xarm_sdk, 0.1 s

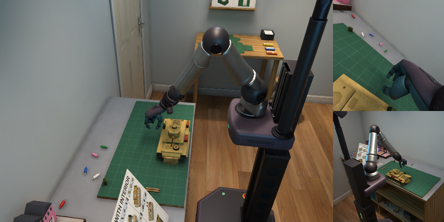R 522 36 128, 1 0 -100, 100 8 1, 13, tips 15 27 124, 15 67 125, 7 43 74, -10 41 66, -21 39 59. Base. Camera 291 1112 1010, 12 -81 -58, -99 -15 0
arm.set_servo_cartesian([521.6, 35.9, 128.0, 179.2, 0.2, 94.7])
arm.set_gripper_position(113)
arm.move_thumb(14.9, 27.2, 124.1)
arm.move_index(15.2, 66.8, 124.9)
arm.move_middle(6.7, 43.3, 73.5)
arm.move_ring(-9.8, 40.8, 65.5)
arm.move_little(-21.5, 38.9, 59.0)
base.move(0.0, 0.0, 0.0)

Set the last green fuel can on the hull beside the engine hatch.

arm.set_servo_cartesian([557.5, 96.3, 128.2, 179.3, 0.2, 100.4])
arm.set_gripper_position(115)
arm.move_thumb(15.0, 27.0, 124.1)
arm.move_index(14.6, 66.8, 124.8)
arm.move_middle(6.6, 43.3, 73.7)
arm.move_ring(-9.8, 40.8, 65.7)
arm.move_little(-21.2, 38.6, 58.6)
base.move(-0.1, 0.0, 0.0)
